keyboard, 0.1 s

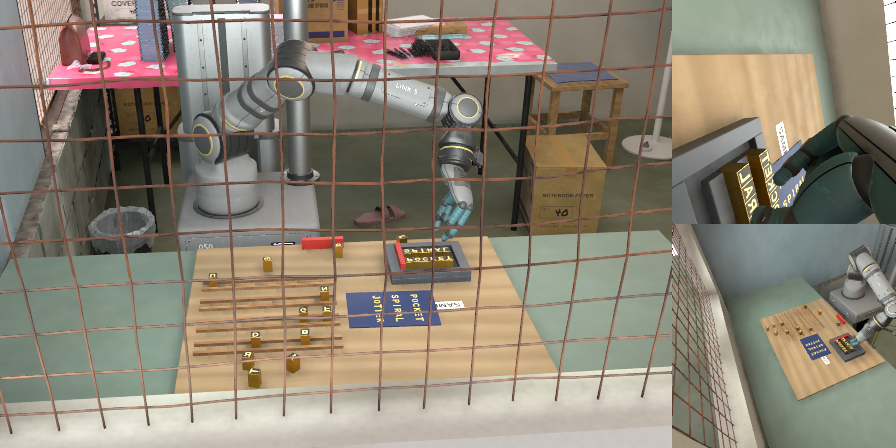R 183 662 1275, -45 89 -10, 31 5 -95, 12, tips 13 22 104, 13 57 105, 6 36 57. Base. Camera 743, 0 45 89, 100 1 0

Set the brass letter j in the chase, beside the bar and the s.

> a6 w5 i3 q8 index 0 1 0 middle 0 0 2
